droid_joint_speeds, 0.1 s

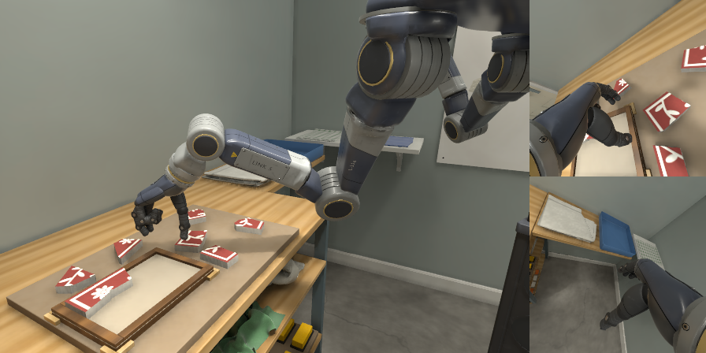R joints 43 62 -25 100 39 -114 8, 508 -327 1177, 0 0 -100, 100 0 0, 96, tips 15 -12 123, 21 106 124, 4 106 125, -13 107 122, -28 104 102. L joints -5 32 67 104 -14 -81 -29, 397 500 948, 0 1 -100, -75 -66 -1, 71, tips 15 -3 124, 24 -90 125, 6 -90 125, -10 -40 66, -22 -39 59. Torso joints 655. Base. Camera -235 653 1253, 81 -51 -29, -54 -84 0

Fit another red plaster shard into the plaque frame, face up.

[0.00, 0.00, 0.00, 0.00, 0.00, 0.00, 0.00, 0.00, 0.000, 0.000, 0.000, 0.000, 0.000, 0.000, 0.000, 0.000, 0.000, 0.000, 0.000, 0.000, 0.000, 0.000, 0.000, -0.88, -0.19, 0.07, 0.02, -0.56, 0.21, 1.14, 0.26, 0.000, 0.000, 0.000, 0.000, 0.000, 0.000, 0.000, 0.000, 0.000, 0.000, 0.000, 0.000, 0.000, 0.000, 0.000, 0.000, 0.000, 0.000, 0.00]
